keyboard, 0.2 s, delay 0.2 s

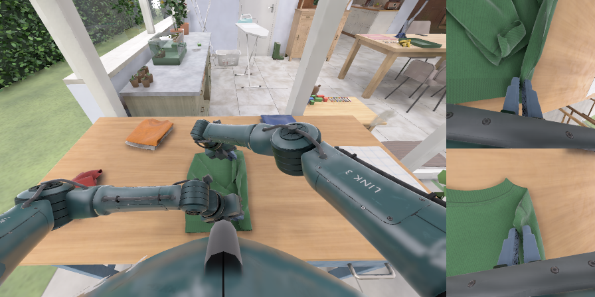R 38 506 461, 51 83 22, 85 -52 1, 9. L 46 511 215, 53 84 14, 85 -53 0, 7. Base. Head 0 45. Camera 1366, 0 70 71, 100 0 0

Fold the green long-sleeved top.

R> a9 r7 z21 L> a9 r7 z23
